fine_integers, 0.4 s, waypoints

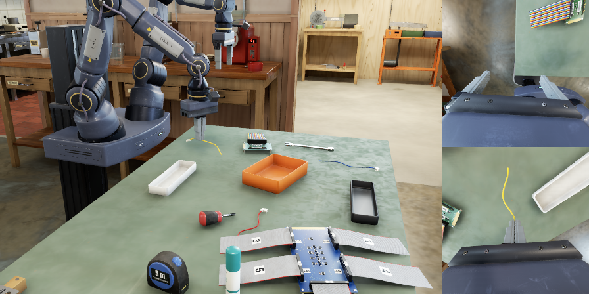R 442 -149 87, 0 0 -100, -51 -86 0, 1. L 371 248 256, 0 0 -100, 0 -100 0, 110. Base. Camera 964 -1294 496, -35 88 -33, 93 36 0
44217,-14946,8658,-30252,8324,38,92,37076,24786,25599,31408,-1,-25,11000,0,0,0

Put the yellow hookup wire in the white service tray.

43522,-20249,8725,-27968,14148,-72,0,37060,24782,25603,31412,-1,-10,11000,0,-2,0
